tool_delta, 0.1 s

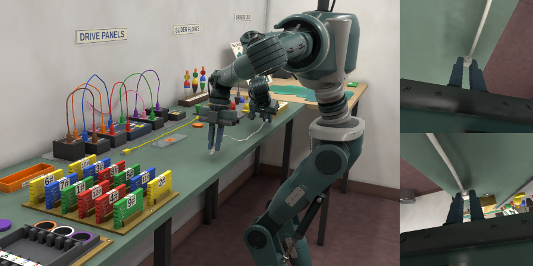R 301 455 1837, 30 72 62, -89 -2 45, 13. L 63 435 1370, -7 99 -14, 90 1 -43, 13. Base. Camera 1282, 1 28 96, 100 -4 0

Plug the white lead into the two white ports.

R483508471500507510487 L505479473504505488487 B500500500
